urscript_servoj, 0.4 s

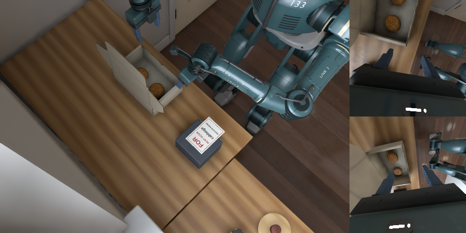R joints 100 60 -82 102 -75 100 -45, 442 -275 200, 0 15 -99, -100 0 0, 75. L joints 84 7 -74 84 86 -90 -14, 454 -79 136, 0 -25 -97, -100 0 0, 75. Torso joints 364. Base. Camera 899 273 1239, -26 -24 -93, -68 73 0
servoj([1.7508, 1.0525, -1.4276, 1.7797, -1.3122, 1.7385, -0.7896]) # right
rq_move(82) # right
servoj([1.4688, 0.1296, -1.2865, 1.4700, 1.5016, -1.5791, -0.2494]) # left
rq_move(82) # left
set_torso([0.364])
set_base([0.000, 0.000, 0.0000])

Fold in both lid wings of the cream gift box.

servoj([1.7555, 1.0059, -1.4115, 1.5059, -1.3300, 1.7858, -0.9879]) # right
rq_move(181) # right
servoj([1.4807, 0.2082, -1.1484, 1.3086, 1.5925, -1.5590, -0.5066]) # left
rq_move(185) # left
set_base([0.000, 0.000, -0.0001])
